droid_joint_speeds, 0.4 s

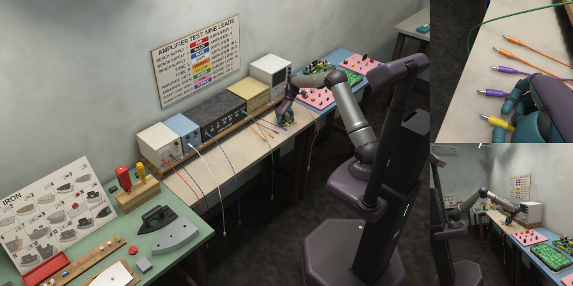R joints 19 55 3 64 29 84 -97, 562 -63 799, -35 0 -94, 20 98 -7, 9, tips 18 30 106, 18 64 108, 6 44 74, -10 40 66, -21 39 60. Torso joints 548. Base. Camera -482 1246 2113, 60 -46 -65, -65 -76 -6

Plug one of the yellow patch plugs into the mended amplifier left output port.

[0.00, 0.00, 0.00, 0.00, 0.00, 0.00, 0.00, 0.96, 0.000, 0.013, 0.000, 0.003, -0.013, 0.000, 0.000, 0.000, 0.000, 0.000, 0.000, 0.000, 0.000, 0.000, 0.000, 0.000, 0.000, 0.000, 0.000]
